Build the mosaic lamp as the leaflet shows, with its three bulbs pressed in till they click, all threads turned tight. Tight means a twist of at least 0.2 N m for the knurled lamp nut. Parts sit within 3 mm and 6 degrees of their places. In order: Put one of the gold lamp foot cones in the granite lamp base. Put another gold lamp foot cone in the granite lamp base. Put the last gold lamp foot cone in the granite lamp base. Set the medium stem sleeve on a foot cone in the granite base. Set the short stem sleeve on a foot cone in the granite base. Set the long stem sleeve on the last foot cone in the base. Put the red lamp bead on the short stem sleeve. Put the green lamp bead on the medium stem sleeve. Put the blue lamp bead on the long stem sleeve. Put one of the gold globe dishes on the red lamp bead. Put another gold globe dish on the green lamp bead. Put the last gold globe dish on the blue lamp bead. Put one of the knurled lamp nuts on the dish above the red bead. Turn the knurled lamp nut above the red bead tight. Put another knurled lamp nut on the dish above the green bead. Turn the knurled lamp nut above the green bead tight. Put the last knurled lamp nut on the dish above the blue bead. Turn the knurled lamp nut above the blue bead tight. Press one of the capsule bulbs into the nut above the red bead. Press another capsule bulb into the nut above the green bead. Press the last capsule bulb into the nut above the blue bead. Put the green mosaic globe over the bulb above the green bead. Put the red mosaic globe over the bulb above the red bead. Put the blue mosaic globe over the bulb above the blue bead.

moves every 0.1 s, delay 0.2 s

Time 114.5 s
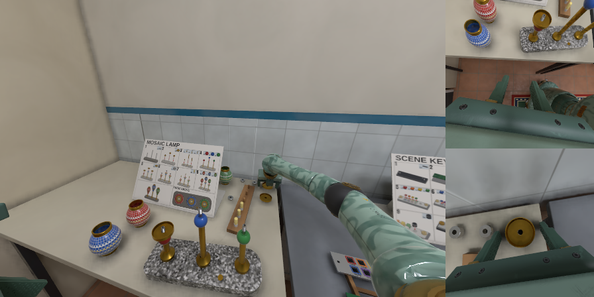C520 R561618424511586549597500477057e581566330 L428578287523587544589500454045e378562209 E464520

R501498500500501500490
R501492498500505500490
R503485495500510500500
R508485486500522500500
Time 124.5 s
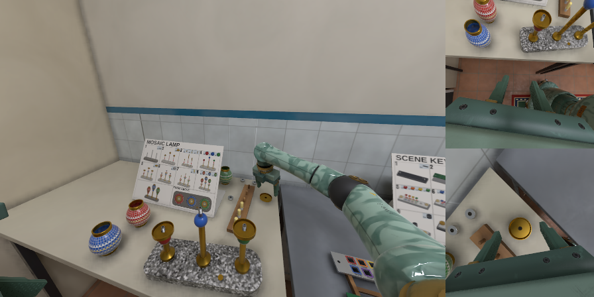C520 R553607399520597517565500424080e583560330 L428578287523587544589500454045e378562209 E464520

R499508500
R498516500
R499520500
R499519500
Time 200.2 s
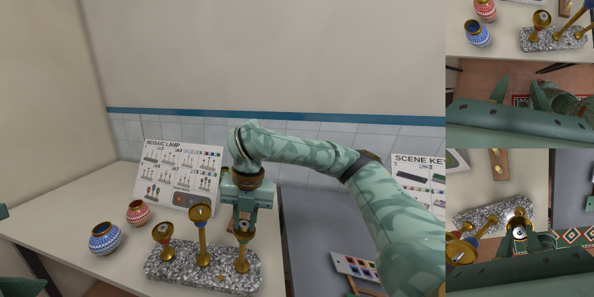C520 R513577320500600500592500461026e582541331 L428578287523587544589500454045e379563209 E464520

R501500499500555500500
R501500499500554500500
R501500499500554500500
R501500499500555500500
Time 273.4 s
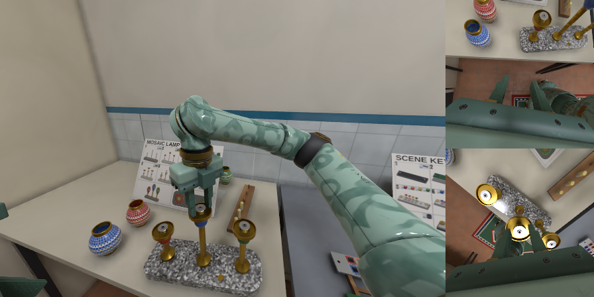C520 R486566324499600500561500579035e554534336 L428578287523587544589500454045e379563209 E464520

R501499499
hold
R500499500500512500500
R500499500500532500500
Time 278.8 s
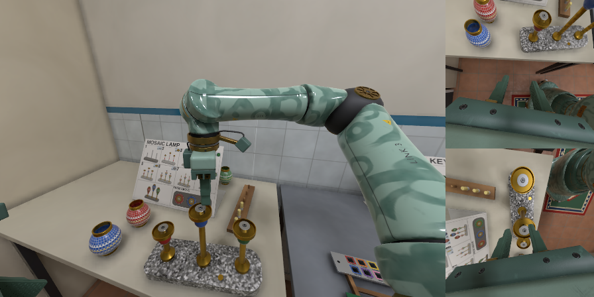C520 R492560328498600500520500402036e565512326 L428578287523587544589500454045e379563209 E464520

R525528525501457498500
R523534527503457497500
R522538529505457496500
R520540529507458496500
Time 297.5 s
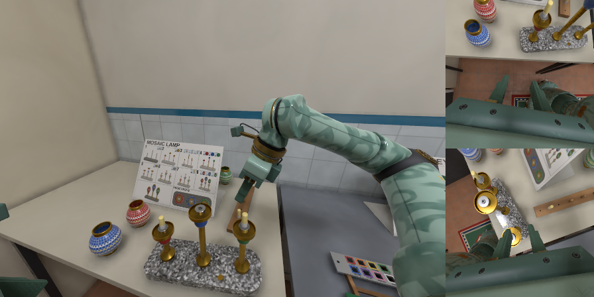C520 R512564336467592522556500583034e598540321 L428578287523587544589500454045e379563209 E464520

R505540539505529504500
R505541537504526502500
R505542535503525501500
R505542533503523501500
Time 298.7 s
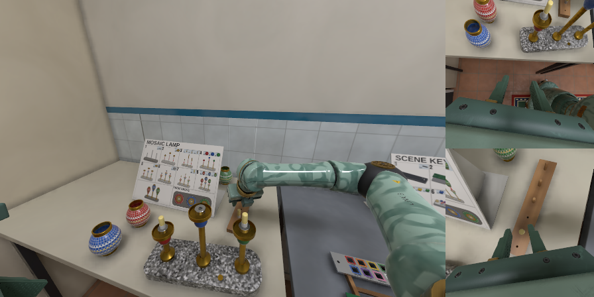C520 R516599369491586549598500518034e592549326 L428578287523587544589500454045e379563209 E464520

R500517501
R500522500
R500521500
R500519499
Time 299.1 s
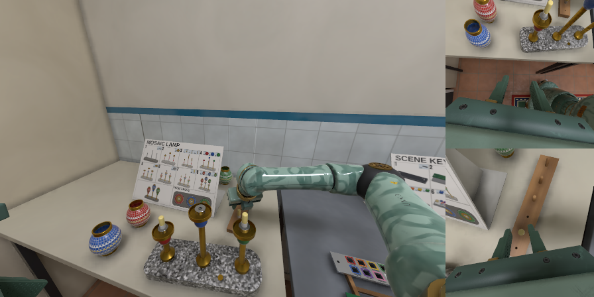C520 R516606369491587549598500518034e591550326 L428578287523587544589500454045e379563209 E464520

R500516499
R500509499
hold
hold
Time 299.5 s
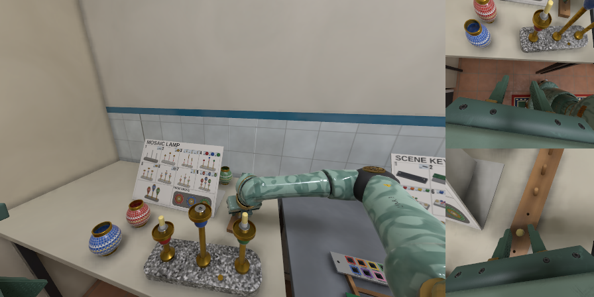C520 R515612369491586549598500519034e591553327 L428578287523587544589500454045e379563209 E464520

R501499500
hold
R501500500500500500466
hold
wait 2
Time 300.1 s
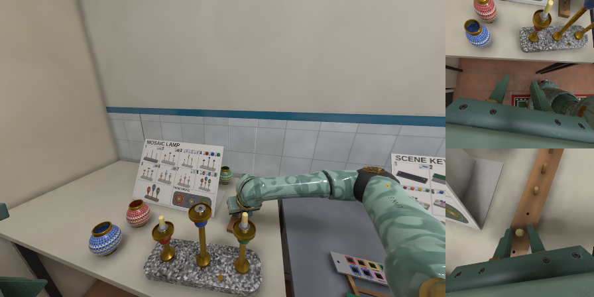C520 R516613369491586549598500519014e591553327 L428578287523587544589500454045e379563209 E464520

R500494499
R499484499500499500500
R498472496500495500500
R495462490500491500500
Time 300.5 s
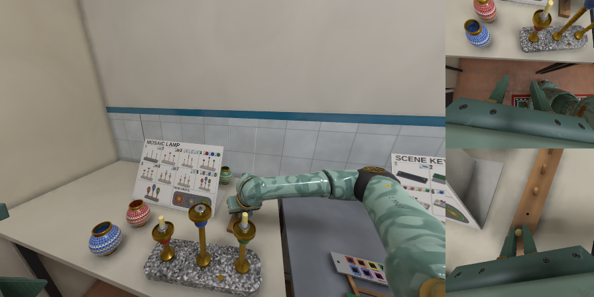C520 R516610369490586549598500519014e591552326 L428578287523587544589500454045e379563209 E464520

R492456483500487500500
R489455476499483500500
R487455470499480500500
R486456467500479500500
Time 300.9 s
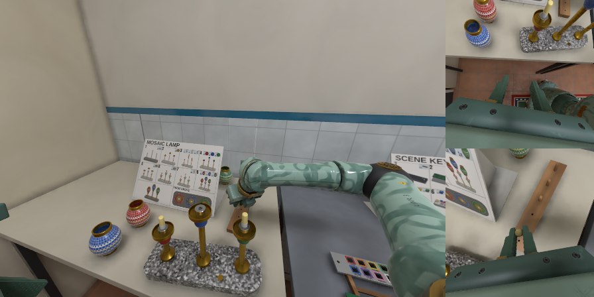C520 R512592362481586547593500537014e594548324 L428578287523587544589500454045e379563209 E464520

R485457466500478500500
R484458465499477500500e499483500
R482459463499475500500e494484502
R481460462499474500500e491485504
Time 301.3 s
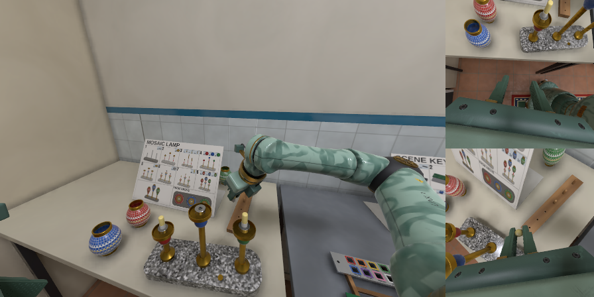C520 R506574348468586539576500564014e595542324 L428578287523587544589500454045e379563209 E464520

R479465460499474500500e487486507
R476471459499475500500e482485507
R477480462500478500500e481487508
R480489469500484500500e483490507
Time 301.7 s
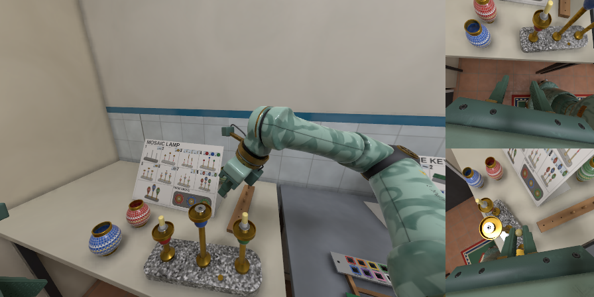C520 R498559331456587524548500588013e590536326 L428578287523587544589500454045e378563209 E464520

R487495479499491501500
R494498490499496501500
hold
hold
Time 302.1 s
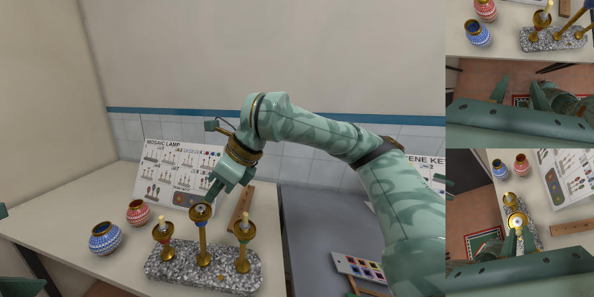C520 R492556322453586517533500594013e585532328 L428577287523587544589500454045e379562209 E464520

R491500502
R483502504
R482505504
R488507503
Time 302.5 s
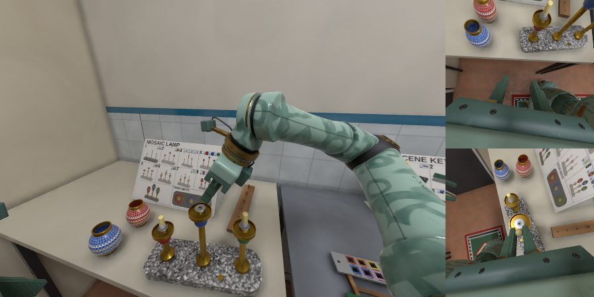C520 R488556323453587516533500594013e581532329 L428577287523587544589500454045e378563209 E464520

R495508501
R500509500
R501506500
hold
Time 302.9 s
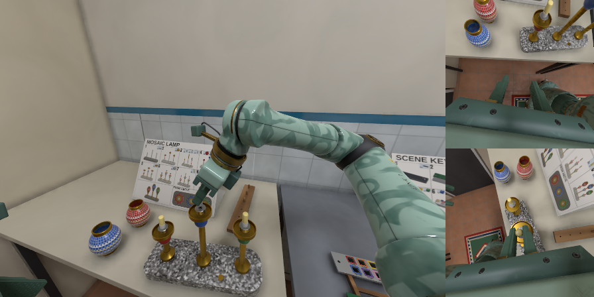C520 R485560324453587516533500594013e579533331 L428577287523587544589500454045e379562209 E464520

hold
R500503499
R500507499
R501510500
R501513500
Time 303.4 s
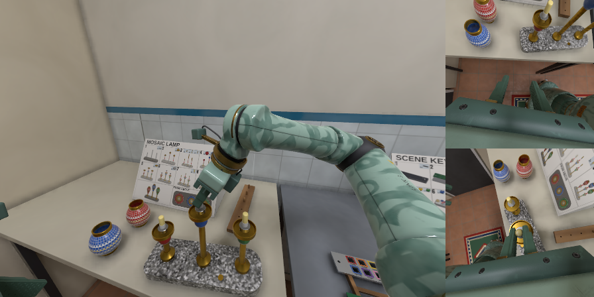C520 R485561324452586517533500594013e579534331 L428577287523587544589500454045e379563209 E464520

hold
R500513500
hold
hold
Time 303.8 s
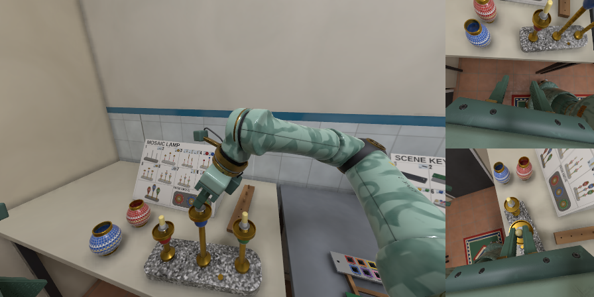C520 R485561325451585518534500594013e580535331 L428578287523587544589500454045e378563210 E464520

R500508500
R500504500
R500501500
R500497500
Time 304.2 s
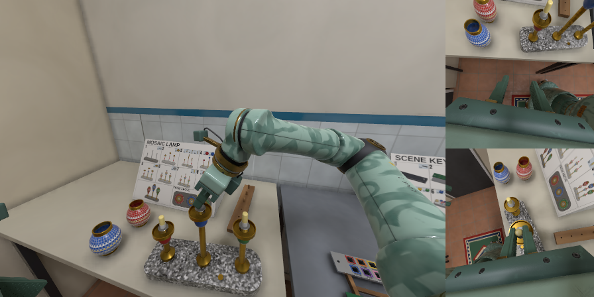C520 R485561324451586517534500594014e580535331 L428578287523587544589500454045e379563209 E464520

hold
hold
hold
hold
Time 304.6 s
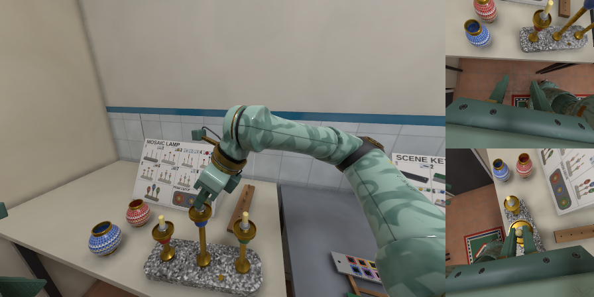C520 R485561324453587516533500594013e579534331 L428577286523587544589500454045e379562209 E464520

R500498500
R500499500501500500512
hold
hold
hold
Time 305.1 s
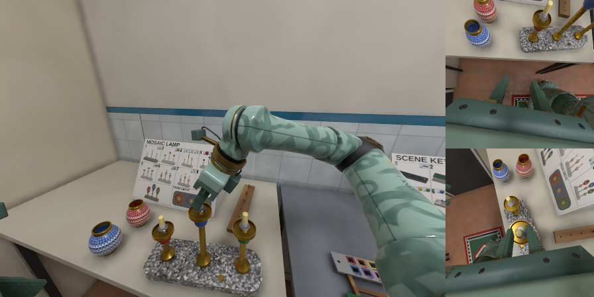C520 R485561324453587517533500594025e579534331 L428577287523587544589500454045e379562209 E464520

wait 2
R501488499
R500475500
R499465501500500502500
R498462501501501504500
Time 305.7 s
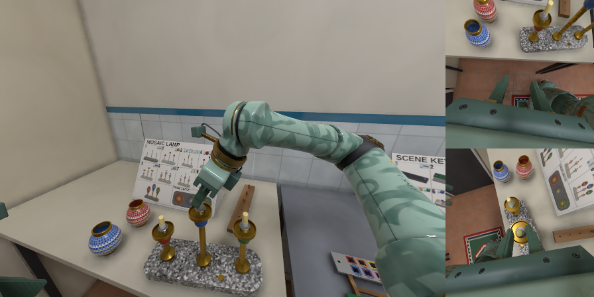C520 R485556324453587517533500594025e578532330 L428577287523587544589500454045e379562209 E464520

R495466504501502503500e495483497
R493474506501502500500
R495486504500501499500
R498495501
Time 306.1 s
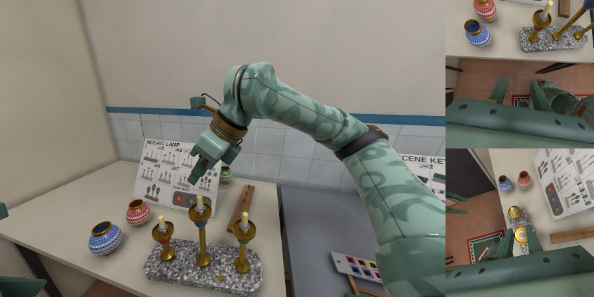C520 R483542326451585519535500594025e575525330 L428577287523587544589500454045e378563209 E464520

hold
hold
hold
B503502501
B508506500
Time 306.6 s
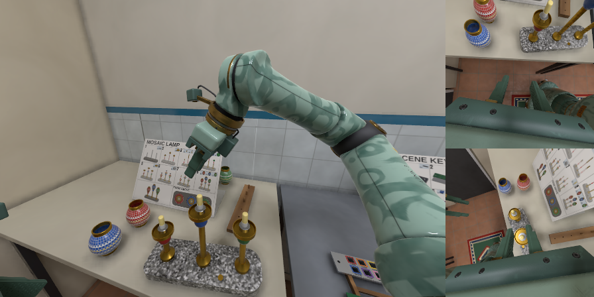C520 R483541326451585519535500594025e574524330 L428577287523587544589500454045e379563209 E464520

R499500500 B513510500
B517513500
B518514500
B517514499
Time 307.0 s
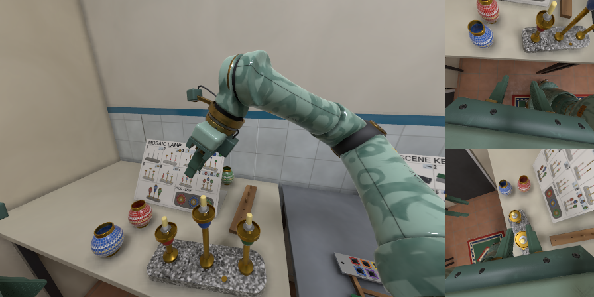C520 R483541326451585519535500594025e573524330 L428577287523587544589500454045e377563210 E464520

B515512500
B511508500
hold
hold
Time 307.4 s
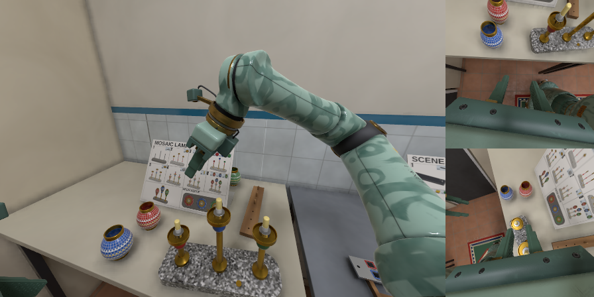C520 R483541326451585519535500594025e574524330 L428577287523587544589500454045e378563209 E464520

hold
hold
hold
hold
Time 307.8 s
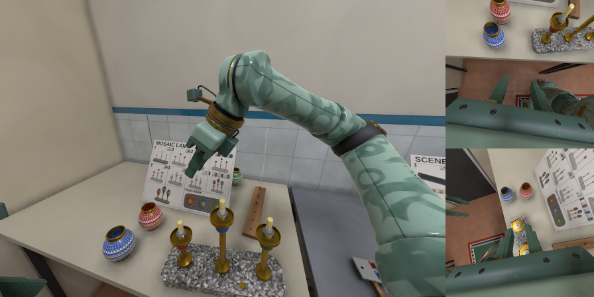C520 R483541326451585519535500594025e574524330 L428577287523587544589500454045e378563209 E464520

hold
R510501509500503500540
R519503521500506500540
R529507531500508499540
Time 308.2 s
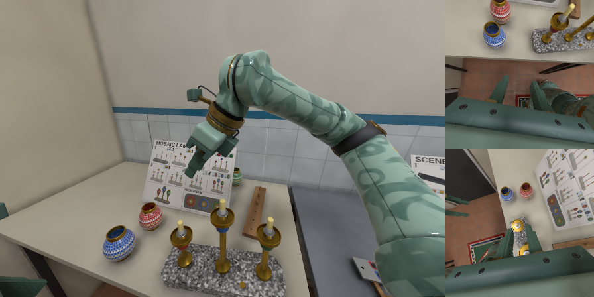C520 R483541327451585519536500593025e576525329 L428577287523587544589500454045e379563209 E464520

R534510537499508498540
R536512541499507498540
R536514542499507498500
R535516542500507499500
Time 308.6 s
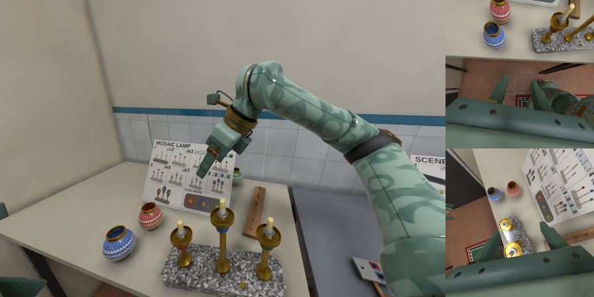C520 R495545341454586523546500589107e586532327 L428577287523587544589500454045e379563209 E464520

R534517543500507499500
R533518543500508499500
R531519544501508499500
R529520545501508500500e512508494
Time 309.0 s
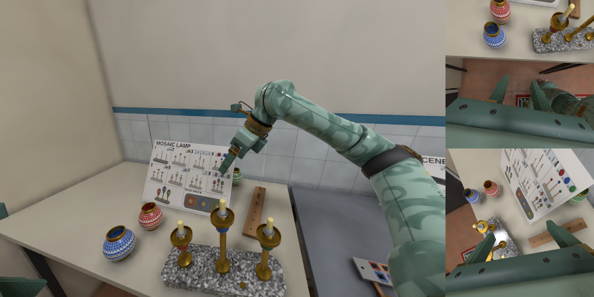C520 R510552359458587526554501584107e595539323 L428577287523587544589500454045e378563209 E464520

R527522545501509501500
R525523545502510501500
R522525546503510502500
R518526547504510503500
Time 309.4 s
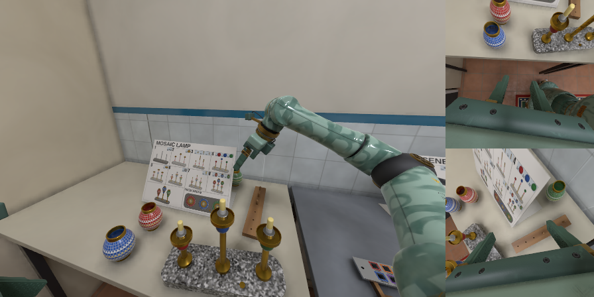C520 R522561378461586532564501577107e598542322 L428577287523587544589500454045e379563209 E464520

R514527548504511503500
R508528549505512503500
R503528549506513504500
R495527549508513505500
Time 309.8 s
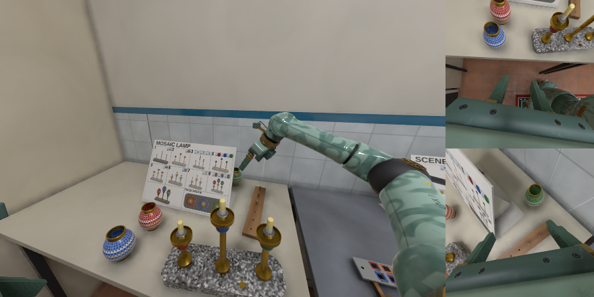C520 R529572399463584541575501566107e595546324 L428577287523587544589500454045e378563209 E464520

R487524549509513505500e472506516
R478520546509513505500
R472515542509512505500
R473510532508510503500
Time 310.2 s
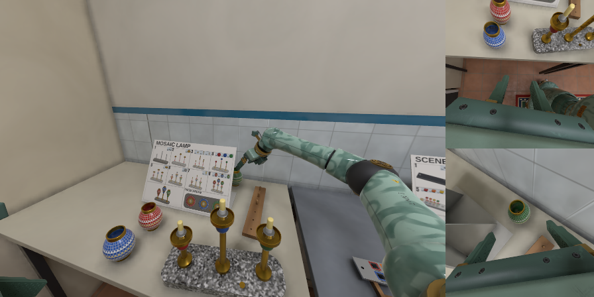C520 R527584420467577555586500550107e583549330 L428578287523587544589500454045e378563209 E464520

R478505523507507502500
R487500511
R494499503502501501500
hold
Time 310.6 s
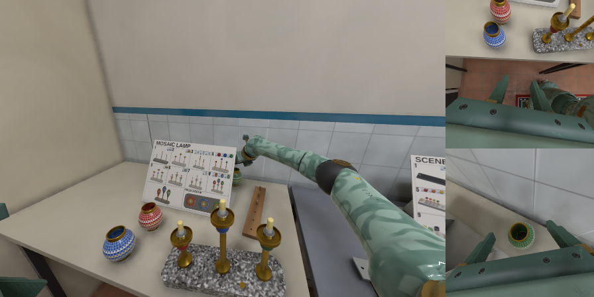C520 R518588432472570565592500539107e571551335 L428578287523587544589500454045e379563209 E464520

hold
hold
hold
R498509501
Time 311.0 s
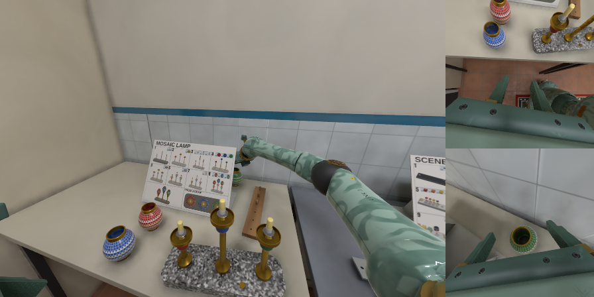C520 R517588433472570566592500539107e571552335 L428578287523587544589500454045e379563209 E464520

R496520502
R497526502
R500527500
R500526499
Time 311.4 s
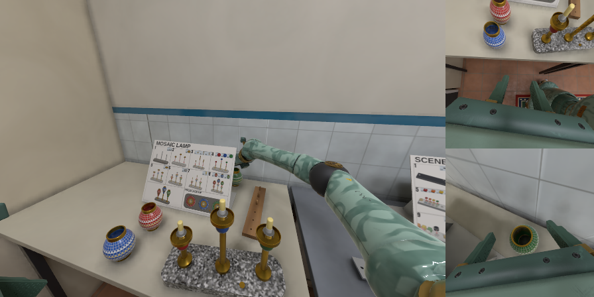C520 R516594433472570566592500539107e569555335 L428578287523587544589500454045e379563209 E464520

R500525499
R500524500
R500521500e496505500
R500512499
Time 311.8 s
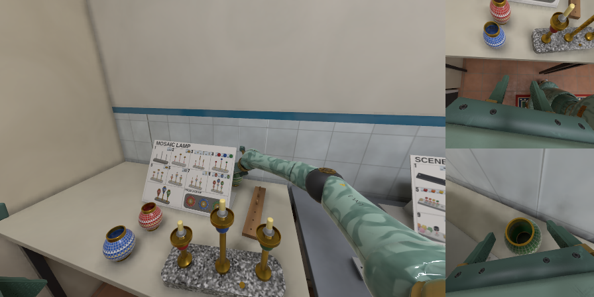C520 R516605434472569566592500539107e568559335 L428578287523587544589500454045e379563209 E464520

hold
hold
hold
R501499500500500500460
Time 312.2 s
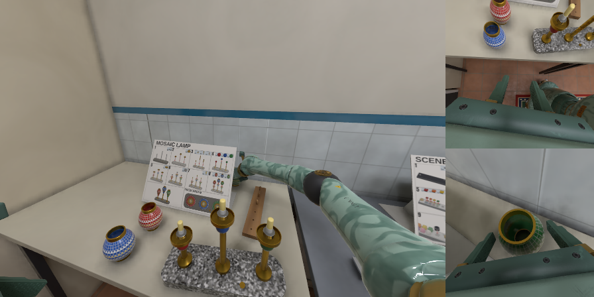C520 R516610433472569566592500539107e567559335 L428577287523587544589500454045e379563209 E464520

R501499500500500500460
R500499500500500500460
R500499499500500500490
R500497499500500500490
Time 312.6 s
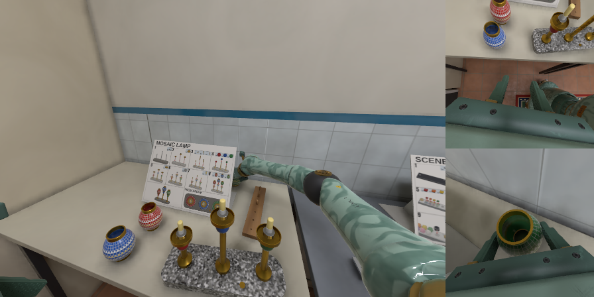C520 R516610434472570566592500539082e567559335 L428577287523587544589500454045e379563209 E464520

R503487498500501500490
R508475496
R518467491500502501500
R525466486500503501500
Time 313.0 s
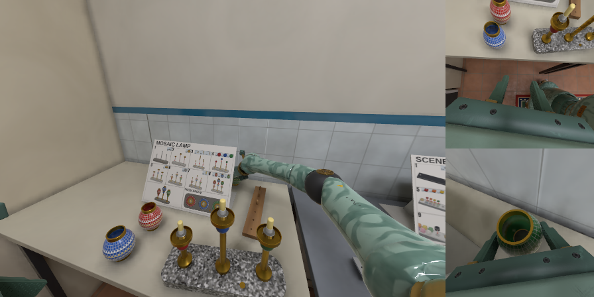C520 R517605433473570566593500538082e570557334 L428578287523587544589500454045e379563209 E464520

R526472485500504500500
R520480487
R511490492500501500500
hold
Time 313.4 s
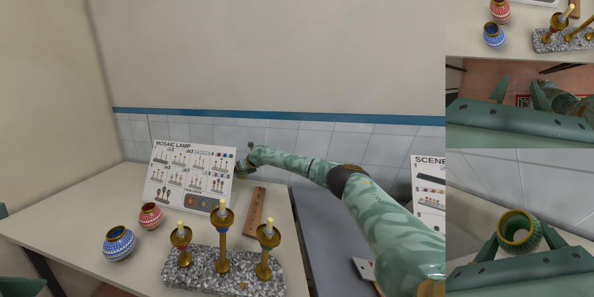C520 R527594427475569568594500534081e582553331 L428577287523587544589500454045e378563209 E464520

hold
hold
R500498499
R501496499 L500497499
R501491499e500496499 L501493499e501493498
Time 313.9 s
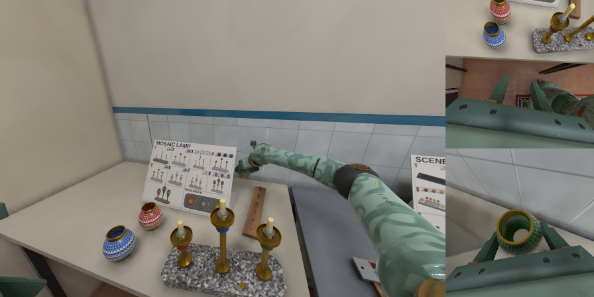C520 R528593426476569568594500534081e584552330 L428578287523587544589500454045e379563209 E464520

R501487499e499493498 L501489499e502487497
R500483499e498490497 L501485498e503483496
R500481499501500500500e497488497 L500482498e504481495
R500477499e497484496 L500478499e505478495
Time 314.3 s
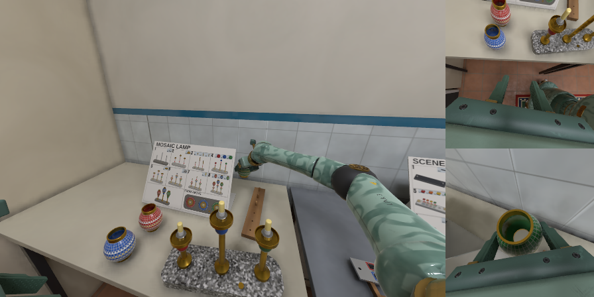C520 R527592428476569568594500534081e582553331 L427577288523587544589500454045e378561210 E464520

R501474499e497481496 L501475499e505475496
R501473499e496481497 L501474499501500501500e505475497
R500475499e496482497 L500476499e505476497
R500477499e496482497 L500478499e505478496
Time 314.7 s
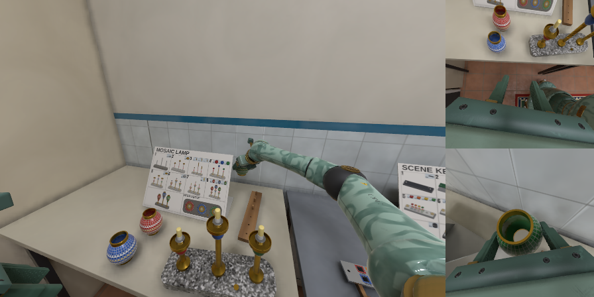C520 R524591431475569568594500534081e578555333 L425576291522587544589501454045e378560212 E464520

R500478499e495482497 L500479499e505479497
R501478499e496482497 L500479499e505479497
R500479500e496482497 L500480500e505479497
R500479499e495482497 L500480500e504479497
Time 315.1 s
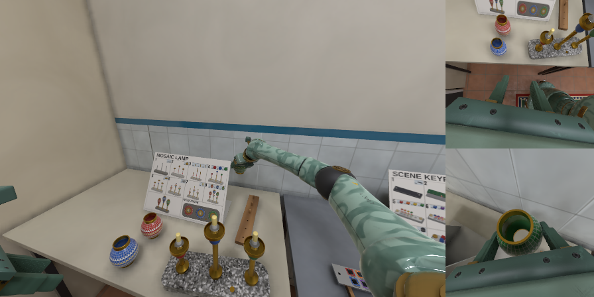C520 R522590435475569568594500534081e574556335 L423575294522587545589501454045e377560213 E464520

R500479499e496481497 L501480499e505479497
R500477499e495480497 L501478499e505478497
R501478500e495480497 L500478499e505478497
R500477500e495480497 L500478499e504478497
